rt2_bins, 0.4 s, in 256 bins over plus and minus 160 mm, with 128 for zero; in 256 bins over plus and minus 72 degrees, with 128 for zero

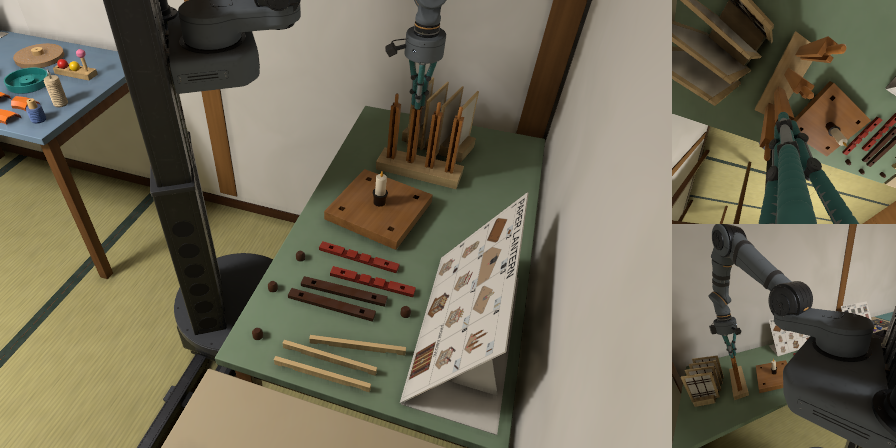R 584 -38 232, 1 0 -100, 59 -81 0, 8. Base. Camera 46 -1245 999, 18 70 -69, 97 -24 0

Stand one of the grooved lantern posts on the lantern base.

0 116 120 175 128 128 105 254 128 128 128
